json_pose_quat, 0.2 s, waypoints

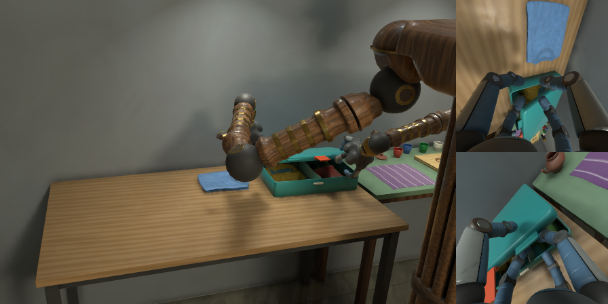R 652 -3 149, 81 -5 -58, -58 3 -81, 83, tips 0 -55 179, 20 0 179, 0 48 179, -19 0 178. L 698 425 199, 42 -23 -88, 71 69 15, 50, tips 0 35 179, 35 0 178, 0 -35 179, -34 0 178. Base. Camera -895 1008 872, 89 -28 -37, -29 -96 3
{"right": {"position": [0.652, -0.003, 0.149], "rotation": [0.313, -0.612, 0.646, -0.332], "gripper": 0.083, "thumb": [0.000, -0.055, 0.179], "index": [0.020, 0.000, 0.179], "middle": [0.000, 0.048, 0.179], "ring": [-0.019, 0.000, 0.178]}, "left": {"position": [0.698, 0.425, 0.199], "rotation": [0.248, 0.392, 0.886, -0.022], "gripper": 0.050, "thumb": [0.000, 0.035, 0.179], "index": [0.035, 0.000, 0.178], "middle": [0.000, -0.035, 0.179], "ring": [-0.034, 0.000, 0.178]}, "base": [0.000, 0.000, 0.000]}

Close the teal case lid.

{"right": {"position": [0.648, -0.003, 0.135], "rotation": [0.322, -0.608, 0.642, -0.340], "gripper": 0.082, "thumb": [0.000, -0.054, 0.179], "index": [0.019, 0.000, 0.180], "ring": [-0.019, -0.001, 0.178]}, "left": {"ring": [-0.034, 0.000, 0.179]}}
